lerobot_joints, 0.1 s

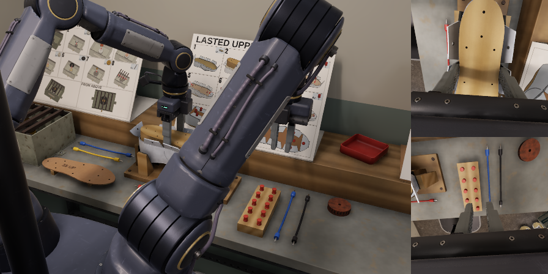R joints 13 27 15 90 -29 67 12, 492 -273 202, 0 0 -100, 1 -100 0, 22. L joints -25 51 -4 77 -20 64 -56, 530 33 142, -1 5 -100, 100 1 -1, 68. Torso joints 523. Base. Camera -352 -447 689, 80 35 -49, 40 -91 1
{"right_j1.pos": 13.0, "right_j2.pos": 26.5, "right_j3.pos": 15.3, "right_j4.pos": 90.2, "right_j5.pos": -29.1, "right_j6.pos": 66.9, "right_j7.pos": 12.4, "right_grip.pos": 20, "left_j1.pos": -25.3, "left_j2.pos": 50.7, "left_j3.pos": -3.6, "left_j4.pos": 76.8, "left_j5.pos": -20.5, "left_j6.pos": 63.5, "left_j7.pos": -55.9, "left_grip.pos": 61, "t1.pos": 523.4, "forward.pos": 0.0, "left.pos": 0.0, "turn_left.pos": 0.0}

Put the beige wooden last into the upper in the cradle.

{"right_j1.pos": 13.0, "right_j2.pos": 26.6, "right_j3.pos": 15.3, "right_j4.pos": 90.2, "right_j5.pos": -29.1, "right_j6.pos": 66.9, "right_j7.pos": 12.4, "right_grip.pos": 20, "left_j1.pos": -25.2, "left_j2.pos": 50.6, "left_j3.pos": -3.6, "left_j4.pos": 76.7, "left_j5.pos": -20.5, "left_j6.pos": 63.7, "left_j7.pos": -56.0, "left_grip.pos": 75, "t1.pos": 523.6, "forward.pos": 0.0, "left.pos": 0.1, "turn_left.pos": 0.0}
